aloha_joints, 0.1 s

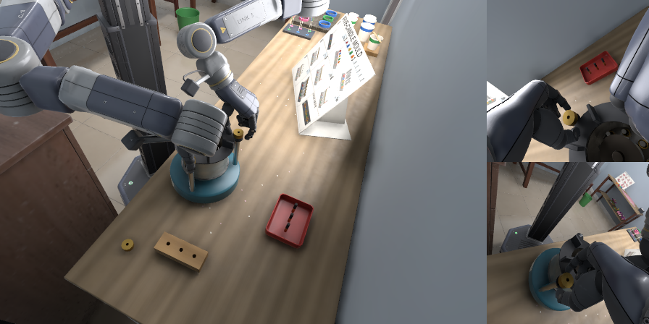R joints 14 86 -89 52 119 -106 -117, 479 -71 169, 0 1 -100, -94 34 0, 19, tips 16 23 124, 15 71 126, 6 43 74, -10 40 66, -21 39 59. L joints 15 96 -102 103 64 -100 127, 459 77 170, 0 0 -100, -76 -64 0, 20, tips 15 -23 125, 15 -71 126, 7 -44 74, -10 -41 66, -21 -39 60. Torso joints 589. Base. Camera 847 -221 649, -48 41 -77, 55 83 10
[0.269, 1.678, -1.775, 1.800, 1.117, -1.748, 2.225, 0.21, 0.015, -0.023, 0.125, 0.015, -0.071, 0.126, 0.007, -0.044, 0.074, -0.010, -0.041, 0.066, -0.021, -0.039, 0.060, 0.236, 1.496, -1.556, 0.911, 2.071, -1.857, -2.046, 0.20, 0.016, 0.023, 0.124, 0.015, 0.071, 0.126, 0.006, 0.043, 0.074, -0.010, 0.040, 0.066, -0.021, 0.039, 0.059, 0.589, 0.000, 0.000, 0.000]

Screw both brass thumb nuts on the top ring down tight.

[0.269, 1.678, -1.775, 1.800, 1.116, -1.748, 2.225, 0.12, 0.015, -0.027, 0.125, 0.015, -0.064, 0.126, 0.006, -0.043, 0.073, -0.010, -0.040, 0.066, -0.021, -0.039, 0.060, 0.236, 1.495, -1.556, 0.912, 2.071, -1.856, -2.046, 0.12, 0.015, 0.028, 0.124, 0.015, 0.065, 0.126, 0.006, 0.044, 0.074, -0.010, 0.040, 0.065, -0.021, 0.039, 0.060, 0.589, 0.000, 0.000, 0.000]
